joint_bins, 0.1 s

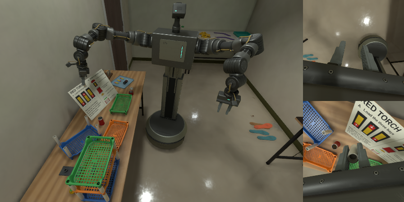R joints 117 50 -123 70 -80 9 153, 587 -562 337, 14 -15 -98, -72 -69 0, 18. L joints 120 39 -128 82 -76 25 120, 576 414 336, 0 1 -100, -13 -99 -1, 36. Torso joints 812. Base. Camera 1306 201 943, -73 -23 -65, -31 95 1

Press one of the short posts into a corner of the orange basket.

128 128 128 128 128 128 128 1 128 128 128 128 128 128 128 84 128 134 128 140
